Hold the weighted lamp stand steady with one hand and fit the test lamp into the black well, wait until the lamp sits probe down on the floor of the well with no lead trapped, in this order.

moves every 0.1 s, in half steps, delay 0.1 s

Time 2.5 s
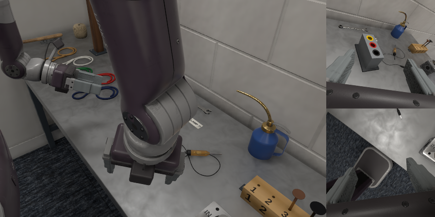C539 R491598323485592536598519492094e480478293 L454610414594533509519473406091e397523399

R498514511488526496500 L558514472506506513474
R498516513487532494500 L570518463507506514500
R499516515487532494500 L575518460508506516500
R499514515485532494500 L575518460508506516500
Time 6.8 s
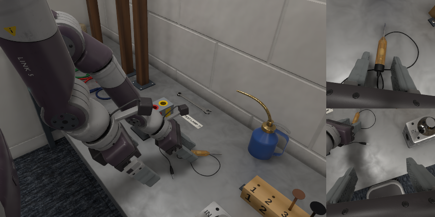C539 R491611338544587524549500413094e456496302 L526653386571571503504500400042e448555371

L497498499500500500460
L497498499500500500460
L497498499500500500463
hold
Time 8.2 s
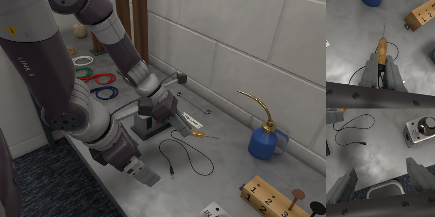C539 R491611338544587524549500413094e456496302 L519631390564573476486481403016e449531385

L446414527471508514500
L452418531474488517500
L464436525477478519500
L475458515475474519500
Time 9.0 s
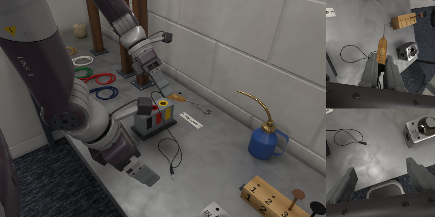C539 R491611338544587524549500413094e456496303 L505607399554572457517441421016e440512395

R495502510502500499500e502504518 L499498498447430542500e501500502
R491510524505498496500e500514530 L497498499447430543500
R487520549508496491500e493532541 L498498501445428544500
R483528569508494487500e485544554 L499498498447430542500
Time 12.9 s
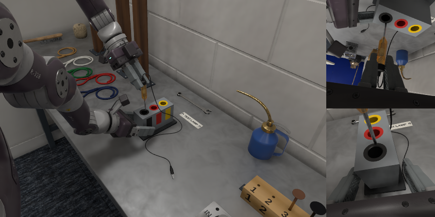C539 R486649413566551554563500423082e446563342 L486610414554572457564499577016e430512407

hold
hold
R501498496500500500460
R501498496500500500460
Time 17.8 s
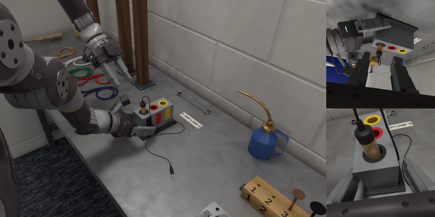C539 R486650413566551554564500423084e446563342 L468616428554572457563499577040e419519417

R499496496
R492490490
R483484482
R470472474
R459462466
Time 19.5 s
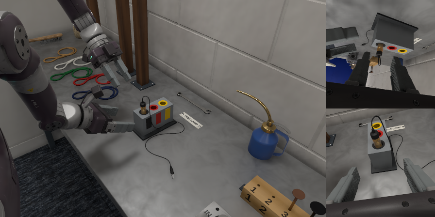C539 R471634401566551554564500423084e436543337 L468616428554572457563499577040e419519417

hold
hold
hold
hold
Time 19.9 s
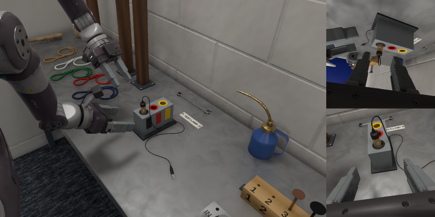C539 R471634401566551554564500423084e436543337 L468616428554572457563499577040e419519417

hold
hold
hold
hold
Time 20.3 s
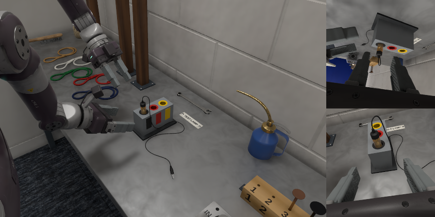C539 R471634401566551554564500423084e436543337 L468616428554572457563499577040e419519417

hold
hold
hold
hold
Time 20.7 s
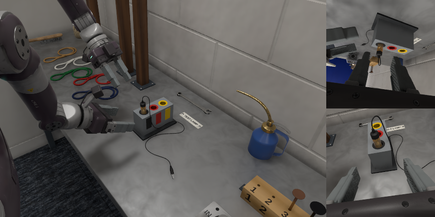C539 R471634401566551554564500423084e436543337 L468616428554572457563499577040e419519417

done
